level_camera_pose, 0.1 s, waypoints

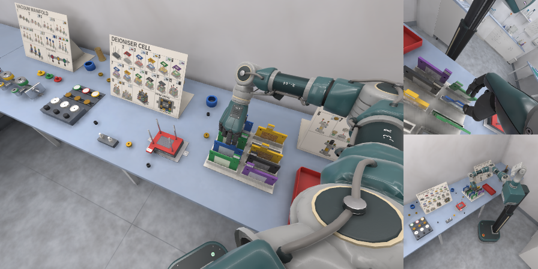R 115 557 374, 0 100 2, -42 2 -91, 24, tips 14 27 125, 23 66 125, 7 66 125, -10 40 66, -22 39 60. Base. Head -27 55. Camera 717, 0 82 57, 100 0 0
R529639344500600502458502409024t500500500i500500500m500500500r500500500l500500500 B500500500 E500500

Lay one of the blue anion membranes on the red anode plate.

R530639344500600501458501409023 E502500
